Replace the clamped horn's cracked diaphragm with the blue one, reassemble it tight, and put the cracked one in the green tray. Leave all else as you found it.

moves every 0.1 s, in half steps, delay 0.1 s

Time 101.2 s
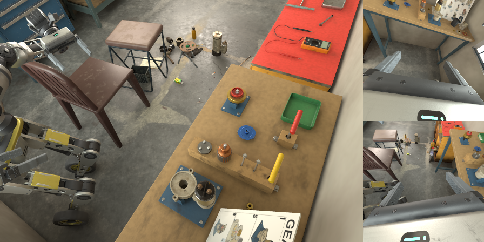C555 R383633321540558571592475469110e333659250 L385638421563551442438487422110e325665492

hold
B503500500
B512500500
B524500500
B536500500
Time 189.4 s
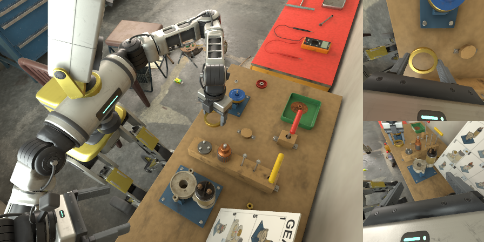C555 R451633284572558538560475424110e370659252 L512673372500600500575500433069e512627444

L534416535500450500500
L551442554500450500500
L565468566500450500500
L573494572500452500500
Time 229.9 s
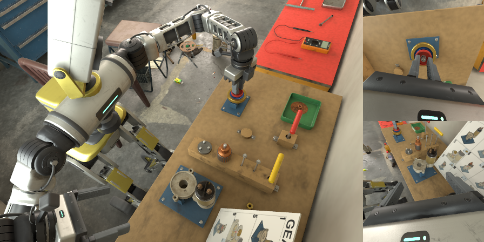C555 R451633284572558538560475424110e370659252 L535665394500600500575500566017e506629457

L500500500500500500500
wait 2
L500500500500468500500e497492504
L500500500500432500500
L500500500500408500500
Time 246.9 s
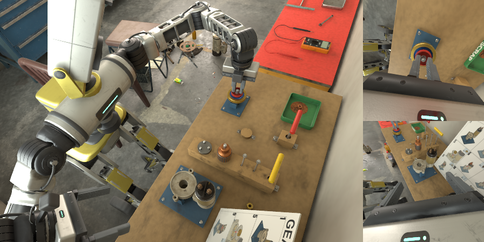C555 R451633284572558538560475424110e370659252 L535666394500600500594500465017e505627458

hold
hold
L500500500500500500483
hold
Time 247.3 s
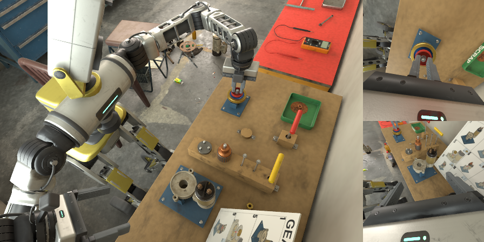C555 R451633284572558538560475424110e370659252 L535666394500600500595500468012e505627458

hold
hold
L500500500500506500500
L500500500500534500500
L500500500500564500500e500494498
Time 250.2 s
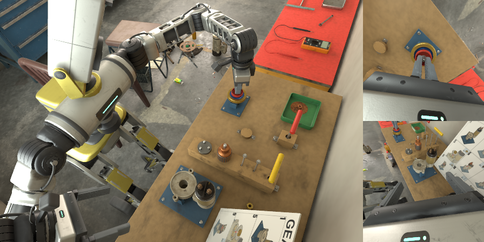C555 R451633284572558538560475424110e370659252 L535666394500600500509500600009e505628457

L500500500500516500500
hold
hold
L500500500500502500510
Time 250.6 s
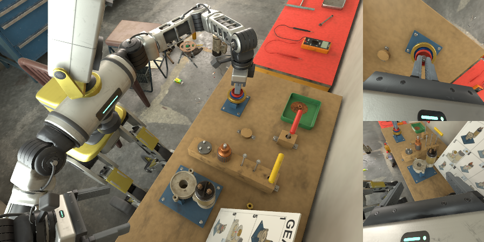C555 R451633284572558538560475424110e370659252 L535666394500600500524500597010e505628457

L500500500500502500508
hold
hold
L500498500
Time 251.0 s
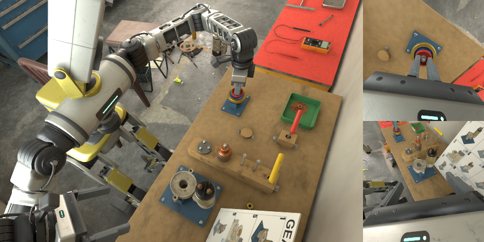C555 R451633284572558538560475424110e370659252 L535666394500600500524500597018e505628457

L500484500
L498470500500496500500
L496456499497480491500
L494446501493462481540
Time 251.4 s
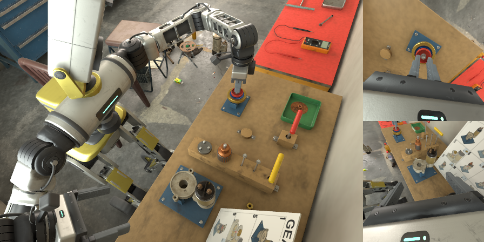C555 R451633284572558538560475424110e370659252 L535661394501600500521500598018e505627457

L485440505488448476540
L472440507484442475540
L460448509482442474516
L456460510481448478500
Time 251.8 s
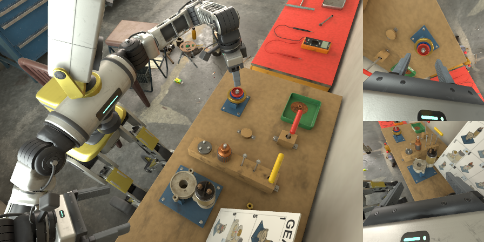C555 R451633284572558538560475424110e370659252 L530648395521598494483509598070e502624461

L464472510484462485500
L475484506490476490500
L487494502496488497500
L496498501500496500500
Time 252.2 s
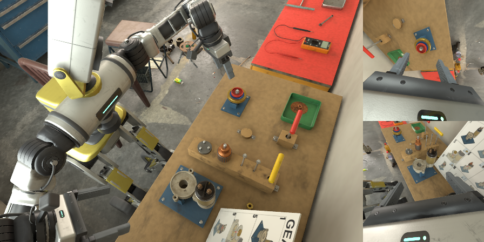C555 R451633284572558538560475424110e370659252 L523643397534594492461522589070e498623466

L500500500
hold
hold
hold
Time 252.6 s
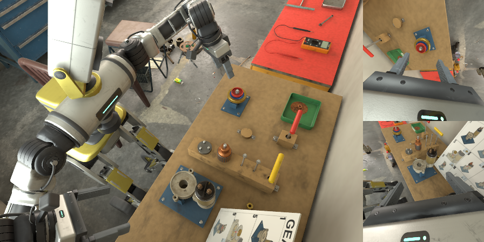C555 R451633284572558538560475424110e370659252 L523643397533594492460522589070e498623466

hold
hold
hold
hold
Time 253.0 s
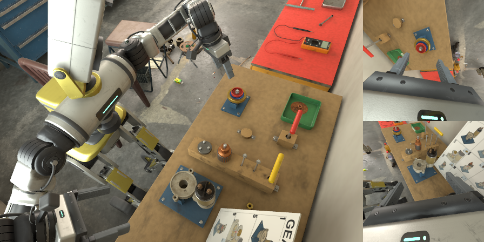C555 R451633284572558538560475424110e370659252 L523643397533594492460521589070e498623466

done
